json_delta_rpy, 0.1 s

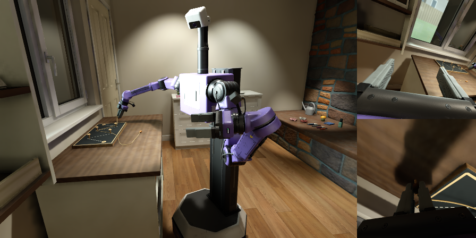R 469 -738 64, 39 -27 -88, -25 89 -38, 15. L 360 460 291, 81 -59 -7, -57 -81 15, 94. Base. Camera 626 975 473, -38 -89 -27, -92 40 -4

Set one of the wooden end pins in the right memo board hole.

{"right": {"position": {"x": 10.6, "y": -2.3, "z": -0.2}, "rotation": {"roll": 1.8, "pitch": -2.0, "yaw": -3.1}, "grip": 0.00}}
